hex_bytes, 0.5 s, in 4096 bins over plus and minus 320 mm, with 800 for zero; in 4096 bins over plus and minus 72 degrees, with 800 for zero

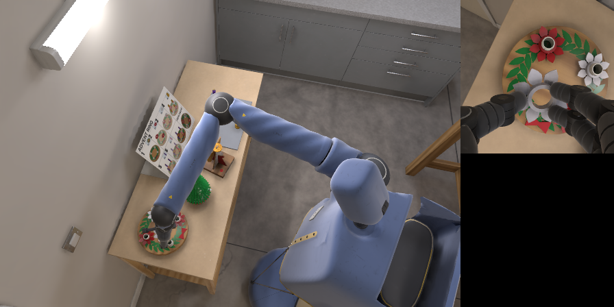R -291 1417 374, -22 97 7, -16 -11 98, 26, tips 0 -24 176, 15 24 178, -15 25 178. Base. Camera 1576, 1 87 49, 100 -1 0

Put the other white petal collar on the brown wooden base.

7777499817C67057EAED9800800800800800800800800800800800800
